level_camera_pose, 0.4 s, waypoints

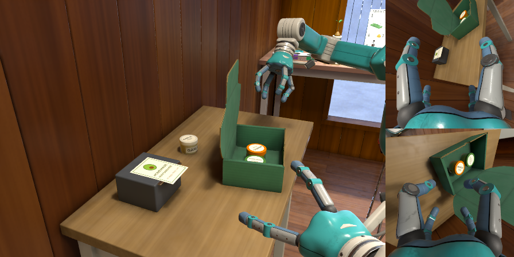R 230 327 935, -33 79 -51, -91 -42 -5, 71, tips 0 -42 123, 42 0 123, 0 42 123, -42 0 123. L 137 317 371, -27 30 92, 96 17 22, 126, tips 0 73 123, 73 0 123, 0 -73 123, -73 0 123. Base. Camera 486, -1 42 91, 100 2 0
R557582484467579449409458495071t500500500i500500500m500500500r500500500 L534579343473530592596517522126t500500500i500500500m500500500r500500500 B500500500

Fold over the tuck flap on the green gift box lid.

R558586466466576445413453488047t500512500i488500499m500488500r512500500 L534577350473534590595496530101t500484499i482500500m500518500r518500500 B499500500
